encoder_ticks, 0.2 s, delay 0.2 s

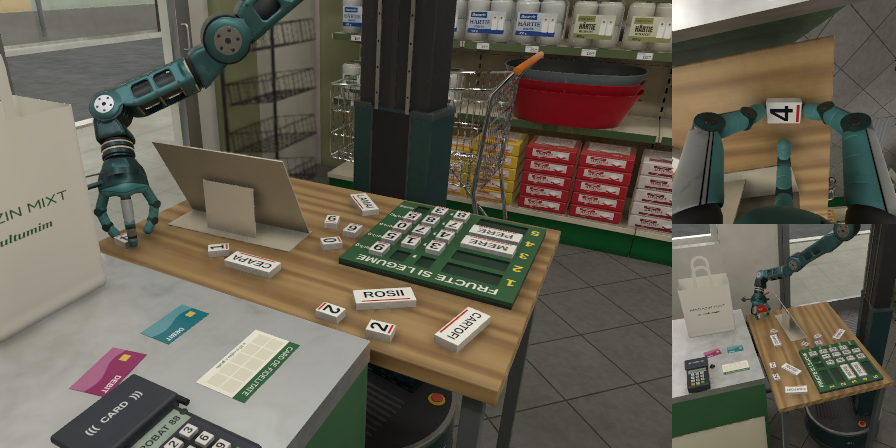R joints 33 45 23 41 -77 72, 531 -205 19, 0 0 -100, -46 -89 0, 51, tips 0 -33 152, 30 17 153, -30 17 152. Torso joints 811. Base. Camera 1018 752 500, -69 -59 -42, -65 76 0
2419,2562,2309,2516,1177,2867,51,0,-33,152,30,17,153,-30,17,152,811,0,0,2048

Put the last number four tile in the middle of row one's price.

2419,2563,2306,2516,1178,2866,31,0,-24,151,21,12,152,-29,17,152,811,0,0,2048
